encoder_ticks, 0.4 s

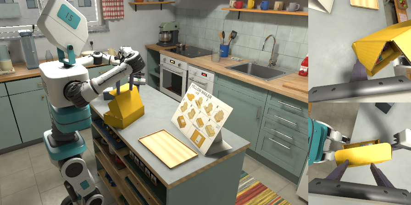R joints 118 18 -100 96 -59 82 -23, 397 -7 234, -5 9 -99, 99 13 -4, 87. L joints 95 20 -109 59 -53 80 -51, 529 88 87, -25 -31 -92, -95 -7 29, 0. Torso joints 396. Base. Camera -203 -1300 808, 49 76 -43, 84 -54 0
3392,2248,911,3140,1375,2986,1790,87,3131,2274,810,2716,1449,2961,1467,0,396,0,0,2048

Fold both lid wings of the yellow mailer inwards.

3384,2222,914,3127,1369,2973,1804,88,3091,2197,813,2667,1438,2930,1495,0,396,0,0,2048
